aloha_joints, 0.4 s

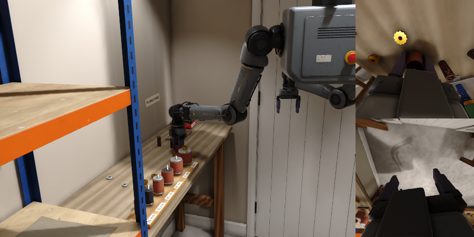R joints 30 -12 -31 74 21 -106 12, 535 8 180, 0 0 -100, 0 -100 0, 94. L joints 12 12 47 71 17 -87 62, 350 616 24, 0 0 -100, 80 60 0, 47. Torso joints 614. Base. Camera -1302 432 668, 96 10 -27, 10 -99 -4
[0.205, 0.203, 0.818, 1.237, 0.294, -1.522, 1.078, 0.50, 0.517, -0.205, -0.538, 1.289, 0.374, -1.851, 0.204, 1.00, 0.614, 0.000, 0.000, 0.000]

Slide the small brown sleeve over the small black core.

[0.200, 0.204, 0.812, 1.258, 0.299, -1.541, 1.079, 0.31, 0.517, -0.206, -0.538, 1.288, 0.374, -1.851, 0.205, 1.00, 0.614, 0.000, 0.000, 0.000]
